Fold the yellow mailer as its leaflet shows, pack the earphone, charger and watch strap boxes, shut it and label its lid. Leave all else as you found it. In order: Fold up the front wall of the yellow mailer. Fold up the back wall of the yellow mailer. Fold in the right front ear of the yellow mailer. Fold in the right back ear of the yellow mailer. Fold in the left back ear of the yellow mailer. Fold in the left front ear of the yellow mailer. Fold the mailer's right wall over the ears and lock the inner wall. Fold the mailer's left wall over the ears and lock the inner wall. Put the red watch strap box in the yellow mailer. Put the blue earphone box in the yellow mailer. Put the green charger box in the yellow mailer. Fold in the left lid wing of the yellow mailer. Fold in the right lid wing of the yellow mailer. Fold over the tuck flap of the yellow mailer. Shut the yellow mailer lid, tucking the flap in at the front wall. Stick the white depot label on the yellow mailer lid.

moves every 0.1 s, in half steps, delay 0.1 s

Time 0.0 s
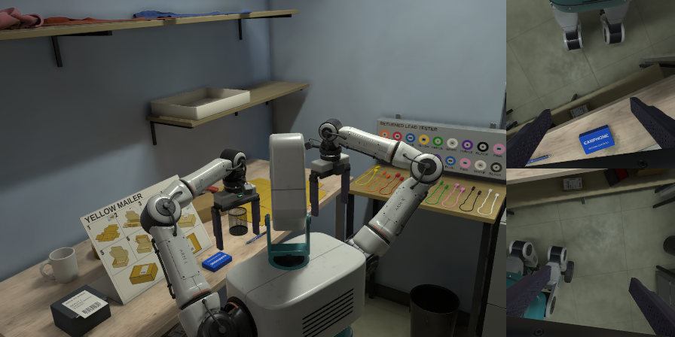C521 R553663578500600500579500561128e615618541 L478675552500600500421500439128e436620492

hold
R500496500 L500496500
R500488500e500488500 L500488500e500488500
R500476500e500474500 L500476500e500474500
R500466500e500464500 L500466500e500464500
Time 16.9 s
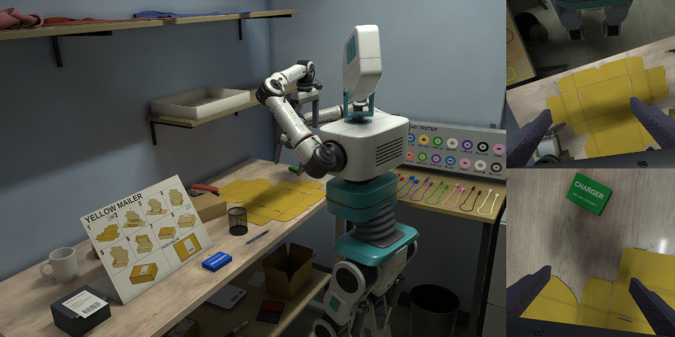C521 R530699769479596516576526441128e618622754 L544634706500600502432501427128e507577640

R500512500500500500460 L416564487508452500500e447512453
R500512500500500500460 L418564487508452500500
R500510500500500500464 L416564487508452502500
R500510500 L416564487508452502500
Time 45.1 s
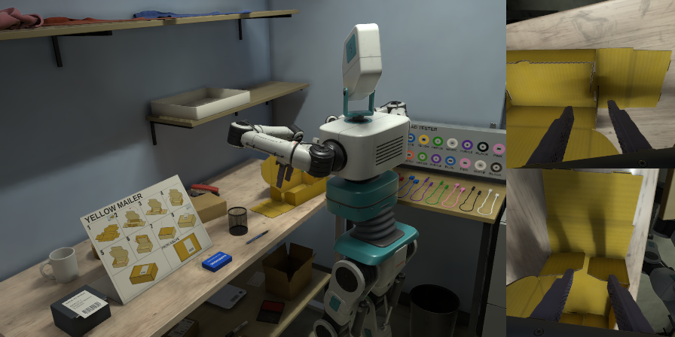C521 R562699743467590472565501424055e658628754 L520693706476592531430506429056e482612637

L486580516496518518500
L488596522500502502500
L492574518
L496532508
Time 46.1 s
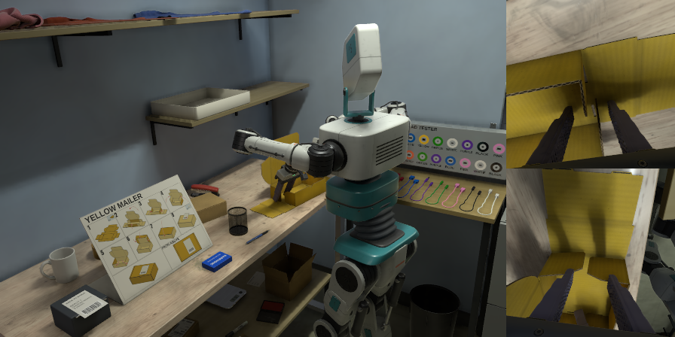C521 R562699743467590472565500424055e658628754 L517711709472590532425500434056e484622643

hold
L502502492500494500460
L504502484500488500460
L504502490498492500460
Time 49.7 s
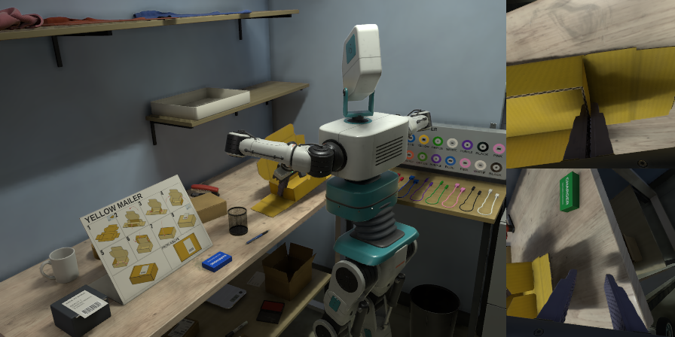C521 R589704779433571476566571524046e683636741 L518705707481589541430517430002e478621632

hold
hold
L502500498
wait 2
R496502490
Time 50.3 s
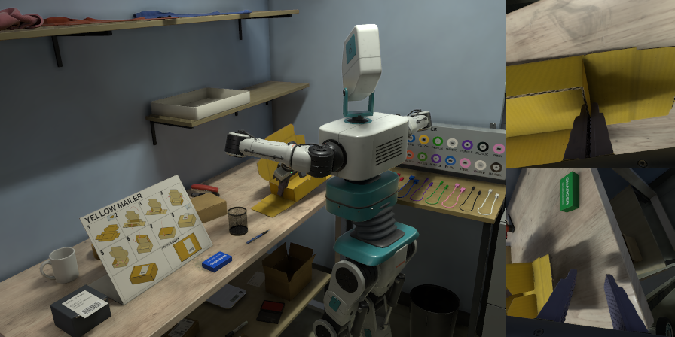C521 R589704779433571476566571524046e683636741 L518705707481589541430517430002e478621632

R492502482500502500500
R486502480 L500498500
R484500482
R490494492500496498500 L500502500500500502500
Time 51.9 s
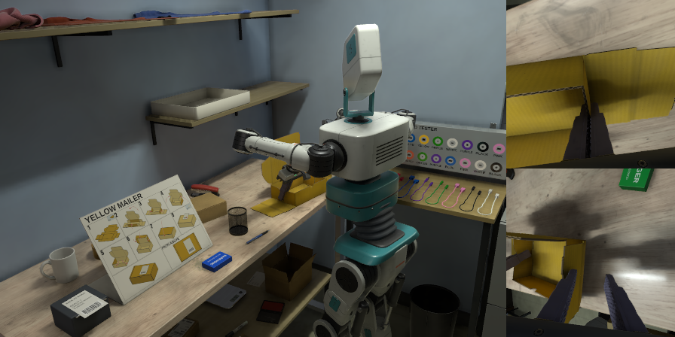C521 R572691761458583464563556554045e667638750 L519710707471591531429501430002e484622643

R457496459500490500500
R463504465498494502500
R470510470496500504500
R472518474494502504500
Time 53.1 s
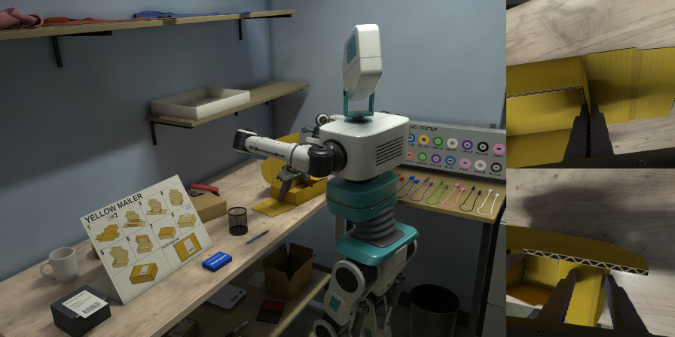C521 R556699745477595478567532567046e646640755 L519710707470591530429500430002e484622643

R498518502528500474500
R496524500524500476500
R496534500518500482500
R500542502
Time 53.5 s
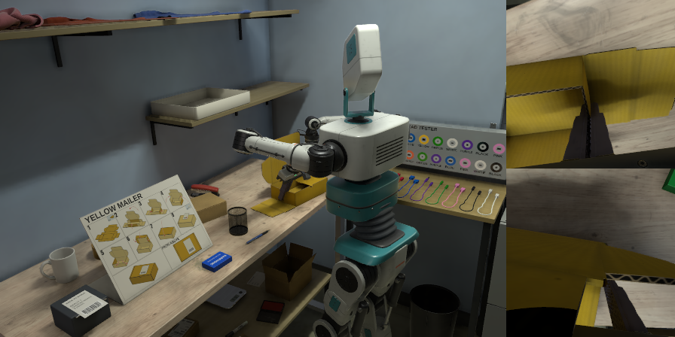C521 R555704745498600499571502571045e630638756 L519710707470591530429500430002e484622643

R504542504500500498500
R508522508496500500500
R510498510
R508492510
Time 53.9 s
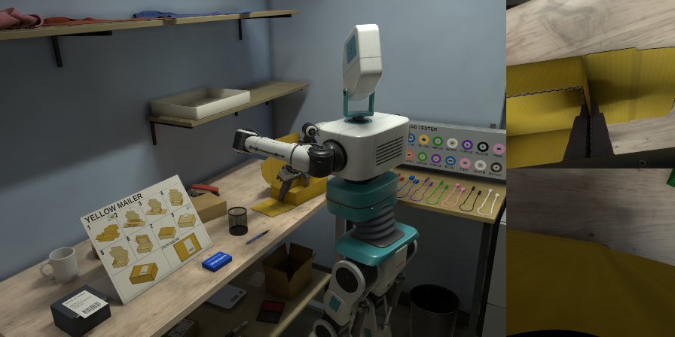C521 R556709746500600500571500571046e631640756 L519710707471591531429501430002e484622643

hold
hold
hold
R500498502500500500460
R500500502500500500460
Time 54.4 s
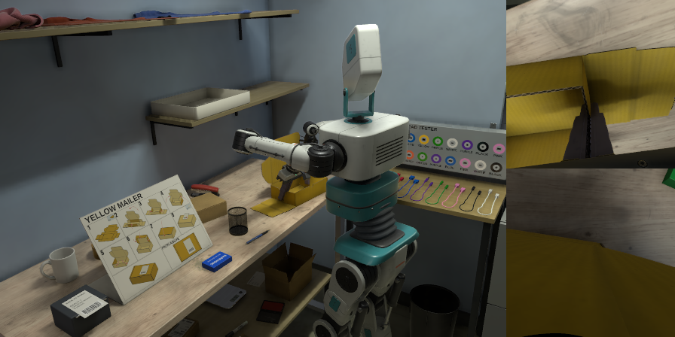C521 R557708747500600500571500571046e632639756 L519710707471591531429501430002e484622643

R500500502500500500460
hold
R502500504500500500474
hold
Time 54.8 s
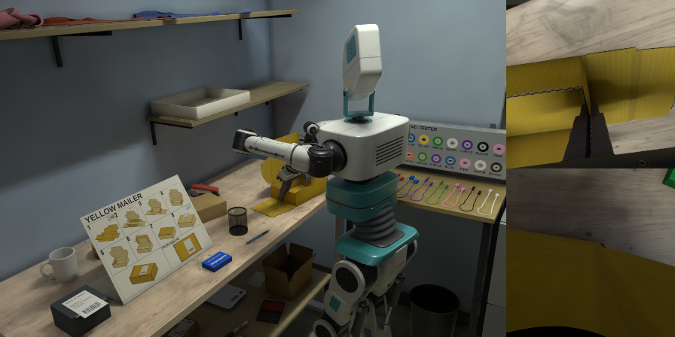C521 R557708746499600499571501571022e632639756 L519710707471591531429501430002e484622643

hold
hold
hold
R502500502496500504500
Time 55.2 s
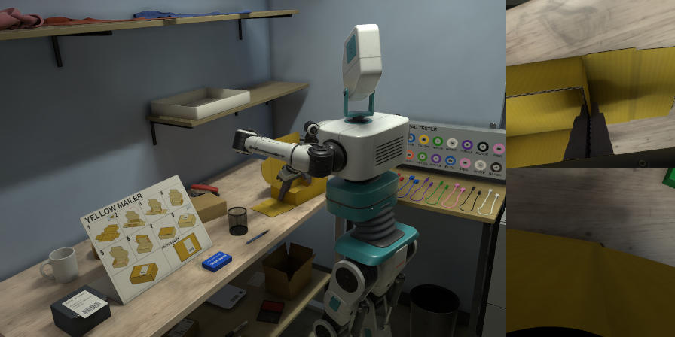C521 R557708747498600499571502571020e633639756 L519710707471591531429501430002e484622643

R502500500490500510500
R502500500488500512500
R500500498488500512500
hold
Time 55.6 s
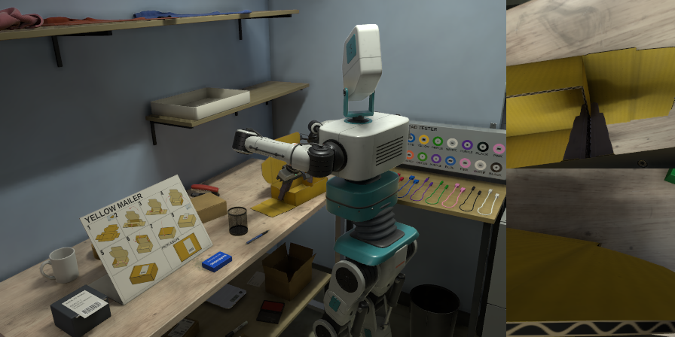C521 R558708747490599491571513570014e638640756 L519710708471591531429501430002e484622643

hold
hold
R498500498504498494500
R500504500514498486500
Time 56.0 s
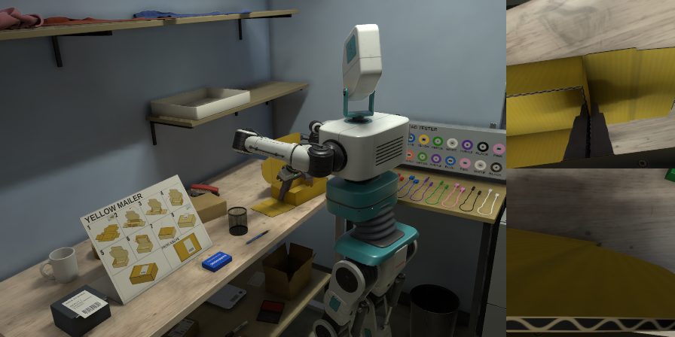C521 R558708747491599492571512569014e639641756 L519710708471591531429501430002e484622643

R502508500520500480500
R502510502522500478500
R504512504524498478500
R506516506526498474500
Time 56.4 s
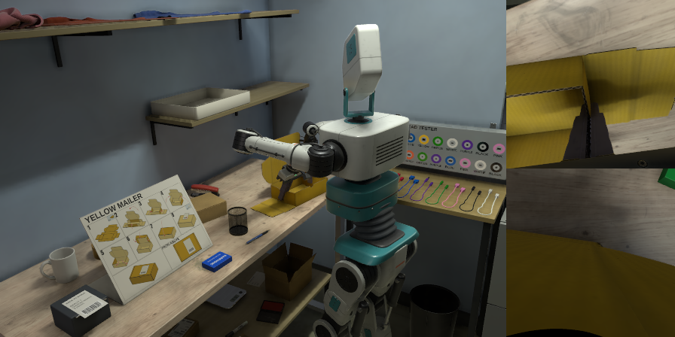C521 R558708747503600504571495570016e631639756 L519710707471591531429501430002e484622643

R508516506528500470500
R508518506528500472500
R506518504520498480500
hold
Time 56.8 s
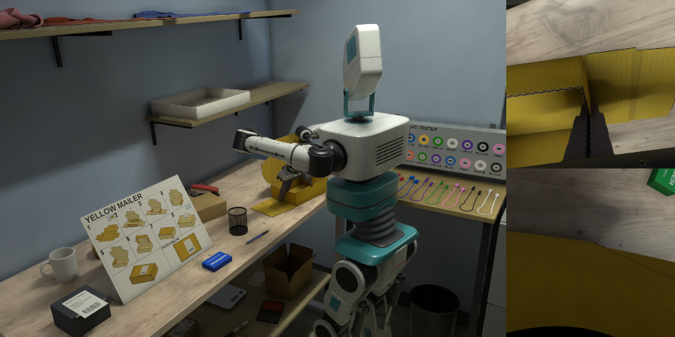C521 R559709748517597518569475568025e620638754 L519710707471591531429500430002e484622643

hold
hold
R502520500514498486500
R502522500518498480500e446496485
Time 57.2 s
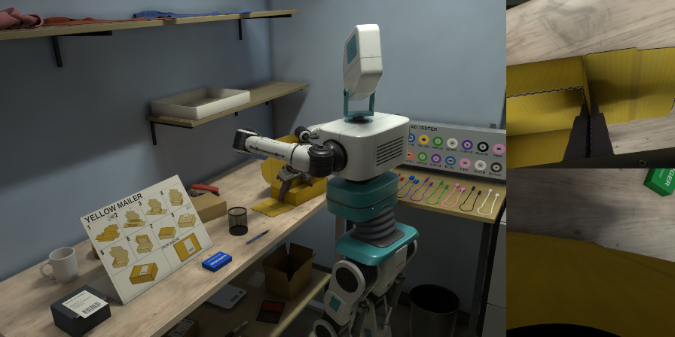C521 R559709748519596520569472567020e619638754 L519710707470591531429500430002e484622643

R502522500514500484500e460492489
hold
hold
hold
R500522498508498490500
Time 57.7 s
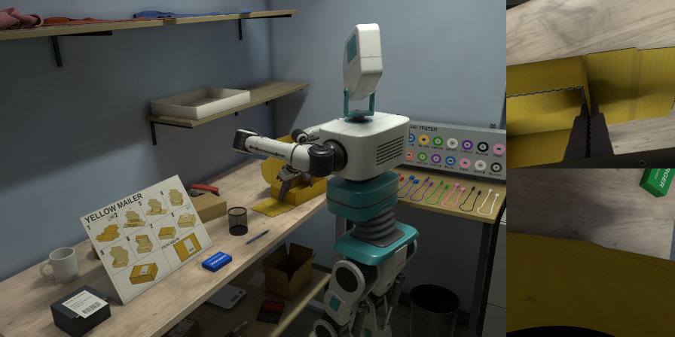C521 R559709749525593525567465565024e614636753 L519710707470591530429500430002e484622643

Re472496490
R500518496496498502508e508486504
R496514494482498516500e542492513
R496510492474500522490
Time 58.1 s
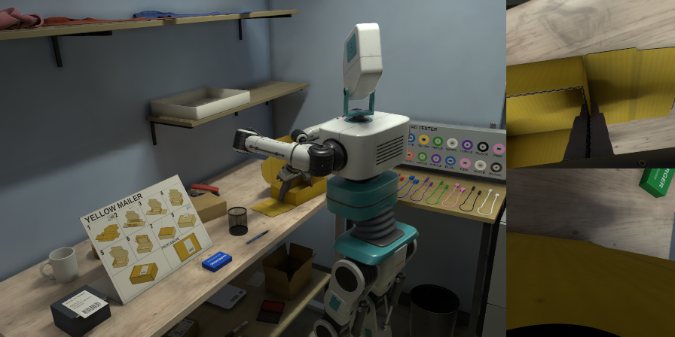C521 R559709749524594525567465566024e614633753 L519710707471591531429500430002e484621643

R496506492474500522503
R496504492476498520500e558518507
R496496498480500520500e556514505
R498496502488500512500
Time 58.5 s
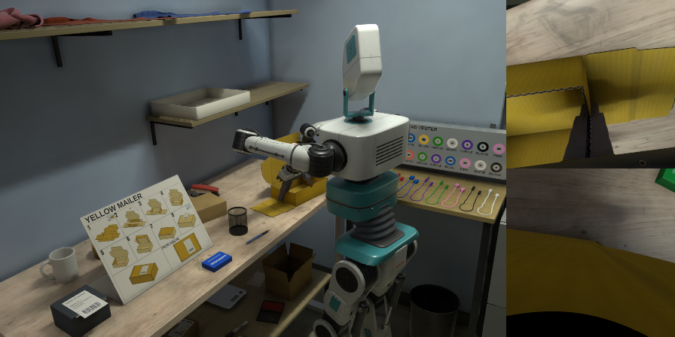C521 R558709747505600506571492570023e628635756 L519710707471591531429501430002e484622643

R500498502496500504500
R498500502
hold
hold
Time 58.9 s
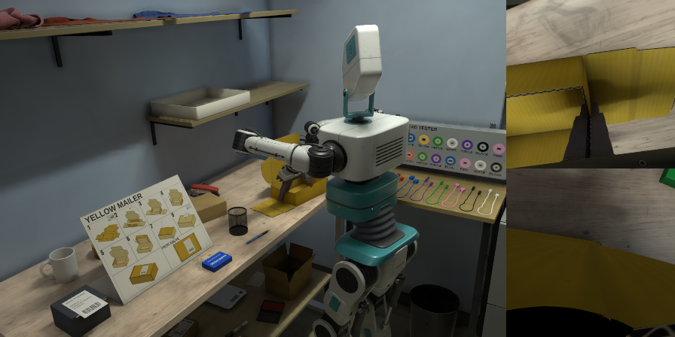C521 R558708747499600500571500570024e633636756 L519710707470591531429500430002e484622643

hold
hold
hold
R498504502
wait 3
L500500500500500500500
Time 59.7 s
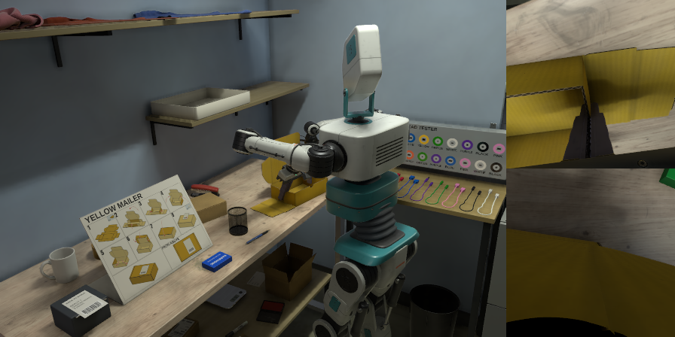C521 R558708747499600500571500570024e633636756 L519710707471591531429500430002e484622643

hold
hold
hold
R500500500500500500476 L500500502500500500540
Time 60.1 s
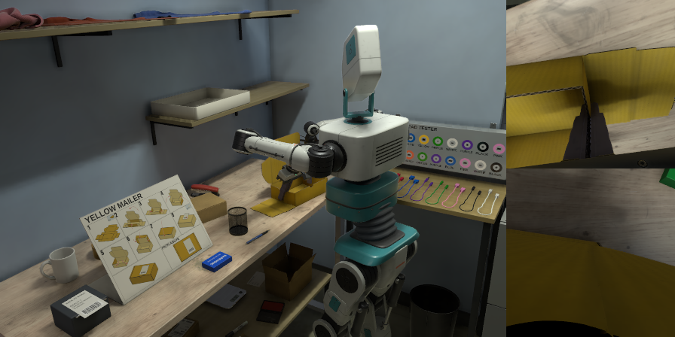C521 R558708747499600500571500570024e633636756 L518710707470591530429500430002e484622643

R500502500 L500504502500500500540
L498516500500500498540
L498522498500500498540
L504480494500498500531
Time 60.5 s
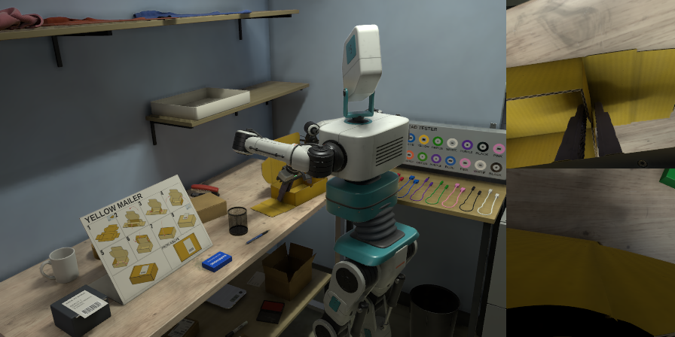C521 R558709747499600500571500570024e633636756 L518712707471591530429501430025e484622643

L516428488500498502500
L530406488498500506500
L528414486496502506500
R500502502500498498500 L488440488506502488500e473462444
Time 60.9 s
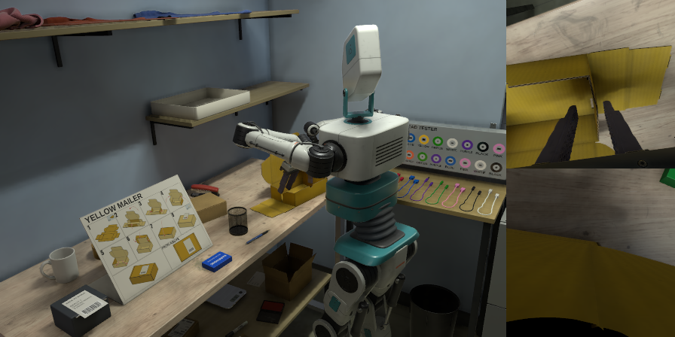C521 R558709747500600500571500570009e633636756 L523697705469590529429498430042e485615643

R498500502502498498500 L442466489519500466500e426494365
R498500498500502500500 L422474487527502454500
R504500496494508506500 L422466485531502449500
R510500496490514512500 L422462485531502449500
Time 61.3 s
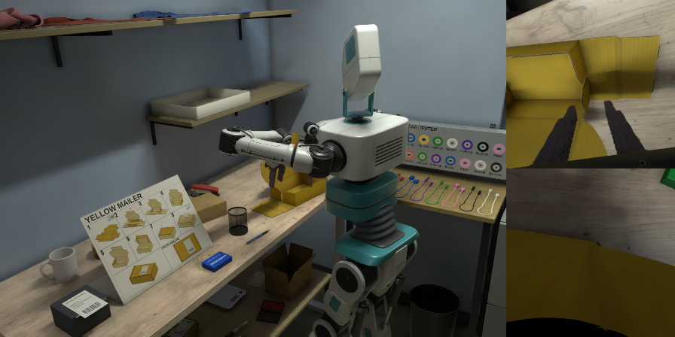C521 R558709747499600500572501570009e632636756 L511689702493590543431527433046e474614619

R510500496488514514500 L416466483529502452500
R508500496490512512500 L412486477523500456500
R508500496490512512500 L415518467509496464500
R508500496490514512500 L419540459502496470500
